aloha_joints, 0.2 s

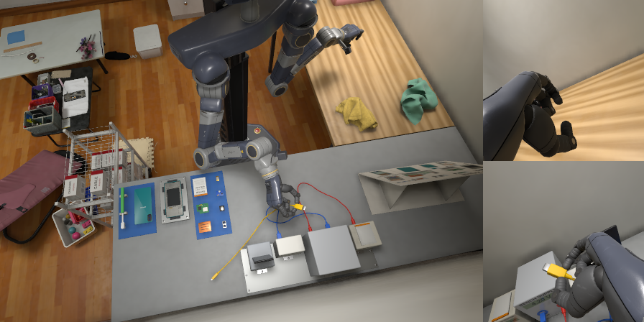R joints 47 38 -52 114 3 -75 100, 590 -249 271, 76 41 -50, 48 -88 0, 5, tips 19 32 107, 18 59 109, 7 45 62, -10 42 56, -22 41 51. L joints 69 -8 5 138 -10 -64 9, 158 560 188, 5 50 -86, -9 -86 -50, 16, tips 17 -25 106, 17 -69 108, 7 -43 74, -10 -40 66, -21 -39 59. Torso joints 575. Base. Camera 660 -530 1157, -33 25 -91, 63 78 -1
[1.207, -0.132, 0.088, 2.408, -0.176, -1.119, 0.156, 0.17, 0.017, -0.025, 0.106, 0.017, -0.069, 0.108, 0.007, -0.043, 0.074, -0.010, -0.040, 0.066, -0.021, -0.039, 0.059, 0.821, 0.665, -0.903, 1.989, 0.051, -1.317, 1.753, 0.06, 0.019, 0.032, 0.107, 0.018, 0.059, 0.109, 0.007, 0.045, 0.062, -0.010, 0.042, 0.056, -0.022, 0.041, 0.051, 0.575, 0.000, 0.000, 0.000]

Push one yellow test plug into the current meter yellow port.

[1.207, -0.131, 0.088, 2.408, -0.175, -1.119, 0.156, 0.17, 0.017, -0.025, 0.107, 0.017, -0.069, 0.108, 0.007, -0.043, 0.074, -0.010, -0.040, 0.066, -0.021, -0.039, 0.059, 0.704, 0.643, -0.935, 1.960, -0.148, -1.438, 1.883, 0.00, 0.019, 0.038, 0.104, 0.020, 0.051, 0.104, 0.007, 0.045, 0.063, -0.010, 0.042, 0.056, -0.021, 0.041, 0.052, 0.575, 0.000, 0.000, 0.000]
